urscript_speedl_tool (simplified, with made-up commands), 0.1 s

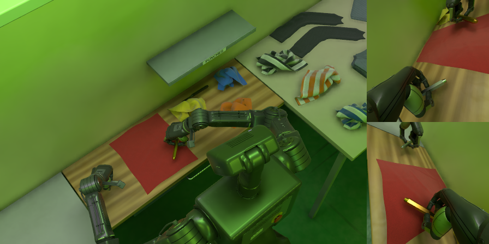R -111 1601 944, 1 100 -1, -98 1 19, 3, tips 17 33 107, 18 57 108, 6 45 63, -10 42 56, -22 42 51. L -376 1599 775, 1 100 1, -4 1 -100, 2, tips 18 -34 107, 19 -57 108, 6 -45 62, -10 -43 56, -22 -42 51. Base. Camera 2433, -4 83 55, 100 5 0

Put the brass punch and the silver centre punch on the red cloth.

right: speedl(in_tool([0.056, 0.041, 0.002, 0.01, 0.02, 0.42]), a=5)
right: rq_move(255)
right: set_thumb([0.000, 0.000, 0.000])
right: set_index([0.000, 0.000, 0.000])
right: set_middle([0.000, 0.000, 0.000])
right: set_ring([0.000, 0.000, 0.000])
right: set_little([0.000, 0.000, 0.000])
left: speedl(in_tool([0.013, 0.025, 0.003, 0.00, 0.00, -0.42]), a=5)
left: rq_move(255)
left: set_thumb([0.000, 0.000, 0.000])
left: set_index([0.000, 0.000, 0.000])
left: set_middle([0.000, 0.000, 0.000])
left: set_ring([0.000, 0.000, 0.000])
left: set_little([0.000, 0.000, 0.000])
set_base([0.000, 0.000, 0.00])
